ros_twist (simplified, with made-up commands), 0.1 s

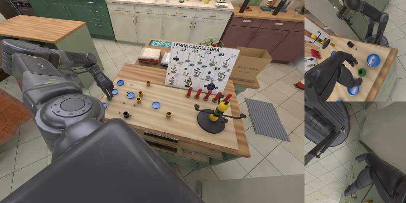R 38 -295 735, -86 -17 -48, 50 -10 -86, 96, tips 15 -12 123, 24 105 124, 6 106 125, -10 40 66, -21 39 60. L 183 602 893, 0 -1 -100, 0 100 -1, 47, tips 15 -16 124, 24 -77 126, 6 -77 126, -10 -40 66, -21 -39 59. Base. Head 44 53. Camera 42 54 1458, 43 41 -80, 69 -72 0

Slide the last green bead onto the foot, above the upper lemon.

right_twist: {linear: {x: 0.000, y: 0.000, z: 0.000}, angular: {x: 0.00, y: 0.00, z: 0.00}}
right_gripper: {position: 0.096}
right_thumb: {thumb_x: 0.000, thumb_y: 0.000, thumb_z: 0.000}
right_index: {index_x: 0.000, index_y: 0.000, index_z: 0.000}
right_middle: {middle_x: 0.000, middle_y: 0.000, middle_z: 0.000}
right_ring: {ring_x: 0.000, ring_y: 0.000, ring_z: 0.000}
right_little: {little_x: 0.000, little_y: 0.000, little_z: 0.000}
left_twist: {linear: {x: 0.002, y: -0.003, z: -0.059}, angular: {x: 0.00, y: 0.00, z: 0.00}}
left_gripper: {position: 0.043}
left_thumb: {thumb_x: -0.001, thumb_y: -0.035, thumb_z: -0.005}
left_index: {index_x: 0.000, index_y: 0.023, index_z: -0.005}
left_middle: {middle_x: 0.000, middle_y: 0.024, middle_z: -0.005}
left_ring: {ring_x: 0.000, ring_y: 0.000, ring_z: 0.000}
left_little: {little_x: 0.000, little_y: 0.000, little_z: 0.000}
cmd_vel: {linear: {x: 0.000, y: 0.000}, angular: {z: 0.00}}
head: {pan: 0.00, tilt: 0.00}
